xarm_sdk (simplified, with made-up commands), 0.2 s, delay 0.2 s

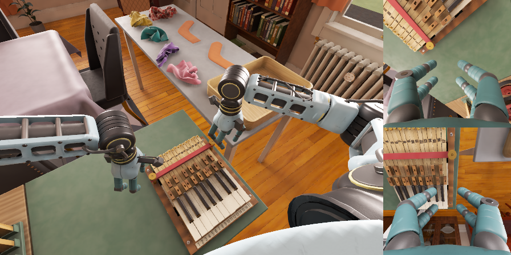R 398 -281 209, -8 -1 -100, 14 -99 0, 37, tips 19 -27 131, 19 27 131, -19 26 131, -19 -26 131. L 391 30 209, 4 7 -100, -87 49 0, 37, tips 19 27 131, 19 -27 131, -19 -26 131, -19 26 131. Base. Camera 122 -32 729, 56 -25 -79, -41 -91 0
right.set_servo_cartesian([398.1, -280.8, 209.4, -179.8, 4.6, 8.3])
right.set_gripper_position(283)
right.move_thumb(18.5, -26.5, 131.4)
right.move_index(18.6, 26.9, 131.5)
right.move_middle(-18.6, 26.2, 131.1)
right.move_ring(-18.6, -26.2, 131.0)
left.set_servo_cartesian([391.2, 30.2, 209.3, 179.8, 4.5, -119.3])
left.set_gripper_position(282)
left.move_thumb(18.8, 26.7, 131.0)
left.move_index(18.6, -26.5, 130.8)
left.move_middle(-18.6, -26.5, 130.9)
left.move_ring(-18.6, 26.0, 130.9)
base.move(0.0, 0.0, 0.0)

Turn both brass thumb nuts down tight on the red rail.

finish()
